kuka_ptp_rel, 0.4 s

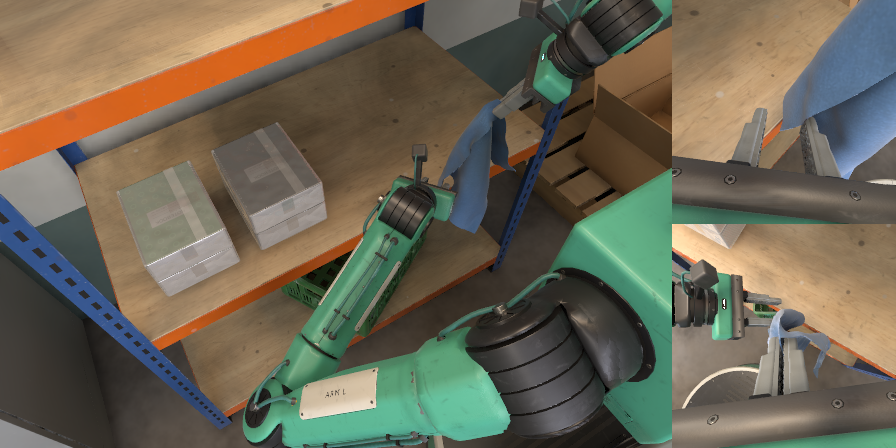R joints 108 34 -80 134 85 -79 65, 422 -22 865, 41 34 -85, 64 -77 1, 2. L joints 30 42 -46 135 44 -59 14, 475 52 663, 46 -68 -57, -82 -57 1, 32. Torso joints 344. Camera 5 480 1412, 54 -23 -81, -49 -87 -7

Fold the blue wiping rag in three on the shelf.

R: GRIP(0.3)
L: PTP_REL {A1 -0.21, A2 -2.09, A3 -1.38, A4 -2.25, A5 -1.82, A6 0.64, A7 -0.60}
